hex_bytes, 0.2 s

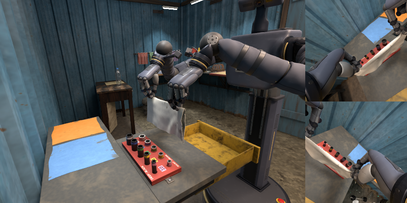R -23 182 680, -1 100 -2, -78 -2 -63, 0, tips 15 30 124, 24 43 123, 7 43 124, -10 43 56, -22 42 51. L 80 181 527, -2 100 5, 93 0 36, 0, tips 12 -44 124, 25 -49 125, 6 -57 125, -10 -43 56, -22 -42 51. Base. Camera 1207, -2 29 96, 100 5 0

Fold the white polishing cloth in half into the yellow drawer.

800800800800800800FFD800800800800800800800800800800800800800800800800800800800800800FFF800800800800800800800800800800800800800800800800800800
